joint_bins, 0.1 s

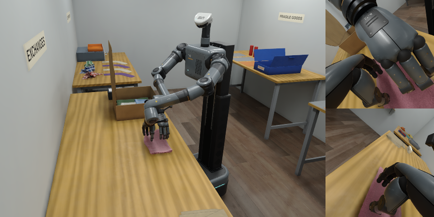R joints 61 5 -76 69 61 -43 0, 512 236 55, 0 1 -100, 25 97 0, 51, tips 17 13 124, 27 81 125, 6 81 125, -16 81 121. L joints 61 47 -71 61 122 -69 -92, 598 211 55, 0 0 -100, 23 97 0, 52, tips 16 -13 123, 27 -81 124, 6 -81 125, -16 -81 121. Torso joints 717. Base. Camera 1207 1431 860, -45 -79 -41, -87 49 1

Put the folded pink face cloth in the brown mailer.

127 126 126 124 129 131 126 137 128 128 128 128 128 128 128 128 128 128 128 128 127 125 128 123 128 128 125 137 128 128 128 128 128 128 128 128 128 128 128 128 128 128 128 128
